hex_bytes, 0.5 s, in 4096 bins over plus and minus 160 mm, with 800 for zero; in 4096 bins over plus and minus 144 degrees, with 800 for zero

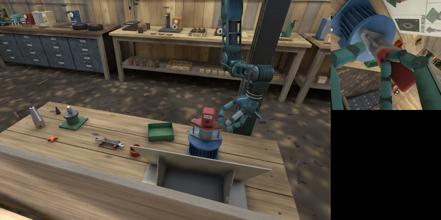R 243 489 616, -69 72 -11, -71 -70 -10, 31, tips 0 -46 152, 12 7 153, -10 6 151. Base. Camera 692, -1 56 83, 100 1 0

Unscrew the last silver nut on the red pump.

7E4868799800886770CB880080080081580F7E6800800800800800800
